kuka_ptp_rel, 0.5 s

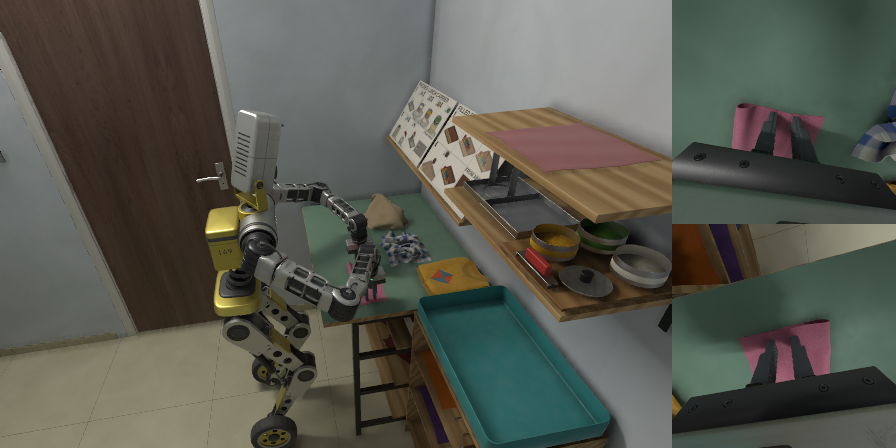R joints 68 36 -84 102 69 -86 -24, 430 -126 796, 5 0 -100, -100 0 -5, 20. L joints 70 28 -85 96 69 -86 -22, 441 87 795, 4 1 -100, 100 0 4, 20. Torso joints 365. Base. Camera 158 -1208 1826, 12 84 -53, 98 -17 -5

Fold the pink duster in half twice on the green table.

R: PTP_REL {A1 0.30, A2 -0.65, A3 0.32, A4 -1.74, A5 0.78, A6 -0.23, A7 -0.92}
R: GRIP(32.3)
L: PTP_REL {A1 0.13, A2 -0.84, A3 0.25, A4 -2.43, A5 1.02, A6 -0.23, A7 -1.67}
L: GRIP(31.8)
